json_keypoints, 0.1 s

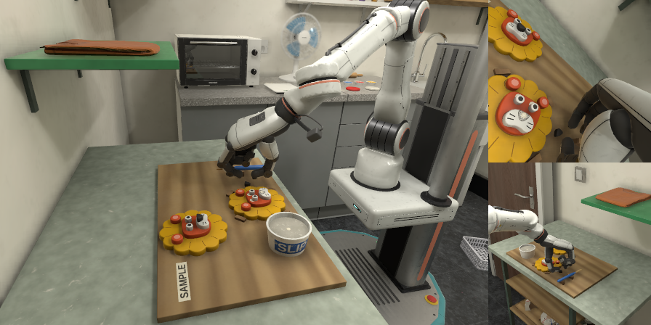R 584 176 29, -3 -26 -97, 98 -21 2, 7, tips 25 46 155, 25 87 156, 9 62 105, -14 57 94, -30 56 85. Base. Camera 745 836 391, -20 -88 -43, -98 21 4
{"arm": {"points": [587.9, 206.2, 144.7, 570.5, 178.3, 28.5, 597.0, 172.7, 29.1], "thumb": [24.6, 46.1, 154.7], "index": [25.3, 87.3, 156.3], "middle": [9.0, 61.9, 105.1], "ring": [-13.8, 57.3, 94.0], "little": [-30.3, 55.8, 85.0]}, "base": [0.0, 0.0, 0.000]}

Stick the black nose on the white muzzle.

{"arm": {"points": [587.8, 209.9, 142.0, 570.6, 182.0, 25.7, 596.9, 176.4, 26.3], "thumb": [24.6, 46.2, 154.8], "index": [25.4, 86.9, 156.6], "middle": [9.0, 61.9, 105.2], "ring": [-13.8, 57.3, 94.1], "little": [-29.6, 55.9, 84.6]}, "base": [0.0, 0.2, 0.000]}
